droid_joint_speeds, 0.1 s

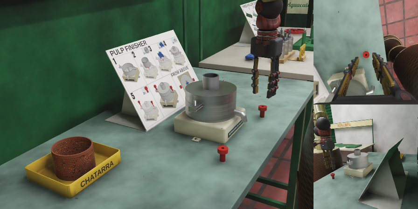R joints 52 2 39 107 0 32 -115, 299 -346 104, 0 0 -100, -89 46 0, 46. Torso joints 267. Base. Camera 311 825 510, 29 -88 -37, -96 -29 -5

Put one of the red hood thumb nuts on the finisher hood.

[0.00, 0.11, 0.08, -0.05, 0.00, -0.14, 0.00, 0.65, 0.000, 0.000, 0.000, 0.00]
